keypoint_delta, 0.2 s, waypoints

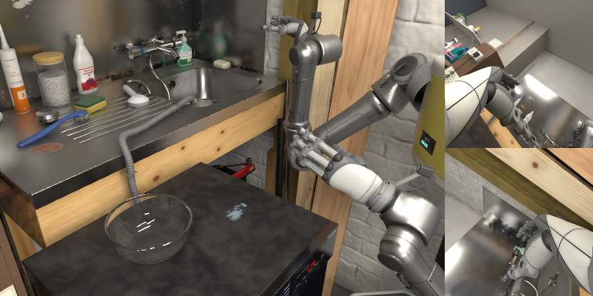R 153 208 1228, -89 -9 45, 45 -4 89, 73, tips 11 6 134, 25 95 135, 6 95 135, -11 96 131. L 206 358 699, -37 -17 91, 81 42 41, 104, tips 9 10 133, 25 -112 135, 7 -113 135, -11 -113 131. Camera 628, 0 47 88, 100 0 0

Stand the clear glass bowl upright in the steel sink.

R455492490502515479473512466t501505500i500494500m500495500r500495500 L500500500500500500500500500
